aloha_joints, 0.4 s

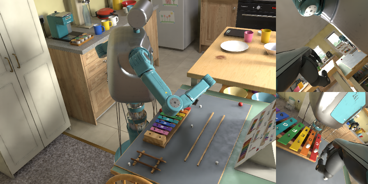R joints 40 46 -43 104 92 -96 -85, 354 -212 80, 1 -1 -100, -64 77 -1, 2, tips 18 34 106, 19 57 109, 7 44 64. L joints -58 5 54 127 139 -76 -98, 159 321 182, 59 -49 -64, -49 41 -77, 19, tips 16 -23 106, 17 -71 108, 7 -44 74. Torso joints 327. Base. Camera 46 -1584 1098, -1 84 -54, 99 -5 -9
[-1.020, 0.087, 0.951, 2.221, 2.421, -1.332, -1.703, 0.20, 0.016, -0.023, 0.106, 0.017, -0.071, 0.108, 0.007, -0.044, 0.074, 0.702, 0.796, -0.748, 1.818, 1.606, -1.681, -1.480, 0.02, 0.018, 0.034, 0.106, 0.019, 0.057, 0.109, 0.007, 0.044, 0.064, 0.327, 0.000, 0.000, 0.000]

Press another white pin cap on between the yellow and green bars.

[-1.020, 0.088, 0.951, 2.221, 2.420, -1.331, -1.701, 0.20, 0.016, -0.023, 0.106, 0.017, -0.071, 0.108, 0.007, -0.044, 0.074, 0.483, 1.097, -0.628, 2.111, 1.726, -1.582, -1.495, 0.00, 0.018, 0.041, 0.103, 0.020, 0.049, 0.104, 0.007, 0.045, 0.062, 0.327, 0.000, 0.000, 0.000]
